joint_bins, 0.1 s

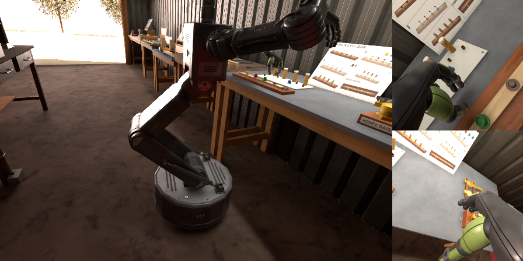R joints 118 66 -75 118 -90 97 -129, 408 -276 1095, 0 0 -100, 100 0 0, 96, tips 15 -12 123, 21 106 124, 4 106 125, -13 107 122, -28 104 102. L joints 96 44 -93 117 -122 73 -111, 498 123 897, 4 1 -100, -99 16 -4, 28, tips 15 -25 124, 24 -68 125, 6 -68 125, -10 -40 66, -21 -39 60. Torso joints 312. Base. Camera -242 -1052 1132, 20 87 -45, 98 -20 5

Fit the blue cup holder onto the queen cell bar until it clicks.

128 128 128 128 128 128 128 255 128 128 128 128 128 128 128 128 128 128 128 128 128 128 128 127 122 129 108 131 121 115 74 128 128 128 128 128 128 128 128 128 128 128 128 128 128 128 128 128 128 128
